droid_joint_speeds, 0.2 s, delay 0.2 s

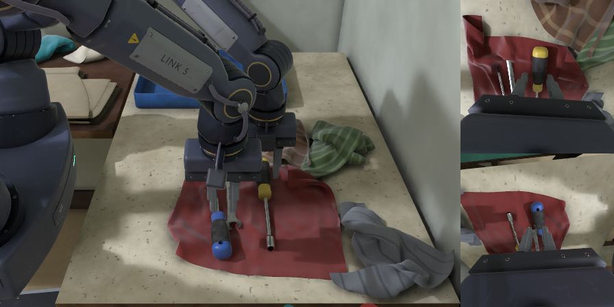R joints -3 34 6 106 -24 44 -58, 452 -143 96, 1 12 -99, -99 11 0, 20. L joints -25 62 -6 74 -16 53 -64, 543 0 42, 0 0 -100, 99 -12 0, 39. Torso joints 489. Base. Camera 398 -712 611, 9 80 -59, 99 -11 0

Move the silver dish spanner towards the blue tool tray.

[-0.16, 0.19, 0.01, -0.12, -0.04, -0.02, 0.12, 0.82, 0.07, -0.23, 0.02, 0.34, 0.01, -0.13, -0.04, 0.64, 0.000, 0.000, 0.000, 0.00]
